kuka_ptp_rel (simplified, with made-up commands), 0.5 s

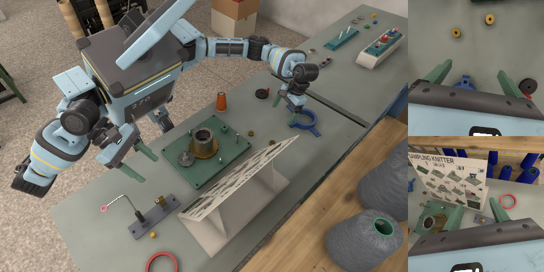R joints 111 52 -40 115 -100 95 30, 531 -243 1175, 63 31 -71, 44 -90 0, 60. L joints 107 56 -66 78 -84 102 -85, 550 388 947, -9 -23 -97, -95 32 1, 105. Torso joints 385. Base. Camera 911 -336 1750, -49 38 -78, 66 75 -4

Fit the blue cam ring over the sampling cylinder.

L: PTP_REL {A1 5.45, A2 -8.63, A3 -4.23, A4 -30.43, A5 -12.87, A6 -1.08, A7 -33.57}
L: GRIP(107.8)
